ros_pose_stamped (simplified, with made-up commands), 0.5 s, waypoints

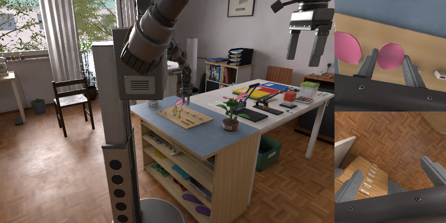R 531 -344 590, 0 0 -100, 0 100 0, 110. L 251 734 72, 0 0 -100, 62 -79 0, 46. Base. Camera 196 -957 681, -6 92 -38, 100 5 -2
right_pose: {position: {x: 0.5313, y: -0.3443, z: 0.5903}, orientation: {x: 0.000, y: -1.000, z: 0.000, w: 0.000}}
right_gripper: {position: 0.1100}
left_pose: {position: {x: 0.2511, y: 0.7344, z: 0.0723}, orientation: {x: 0.945, y: 0.327, z: 0.001, w: 0.002}}
left_gripper: {position: 0.0463}
base: {forward: 0.0000, left: 0.0000, turn_left: 0.000}

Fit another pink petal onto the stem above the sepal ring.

left_pose: {position: {x: 0.2592, y: 0.7304, z: 0.1525}, orientation: {x: 0.939, y: 0.343, z: 0.002, w: 0.001}}
left_gripper: {position: 0.0439}
base: {forward: 0.0000, left: 0.0000, turn_left: 0.001}
